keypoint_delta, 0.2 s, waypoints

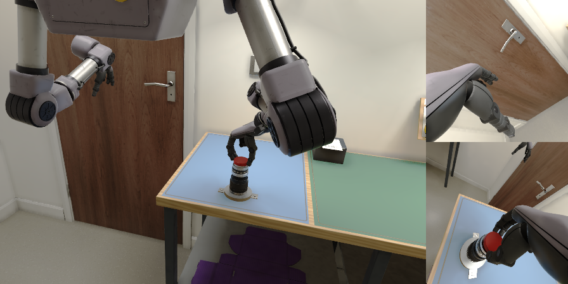R 107 414 824, 1 100 3, -76 -1 66, 42, tips 15 15 124, 23 72 125, 5 73 126, -12 43 56, -28 40 51. L -430 292 1165, -25 94 24, -23 18 -96, 96, tips 15 12 123, 26 -105 124, 5 -106 125, -16 -106 122, -40 -102 103. Base. Camera 544, 2 40 92, 100 -5 0

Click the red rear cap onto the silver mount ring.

R500504500484500505516500495t501511498i500495499m500494498r500500500l500499501 L500500500 B500500500
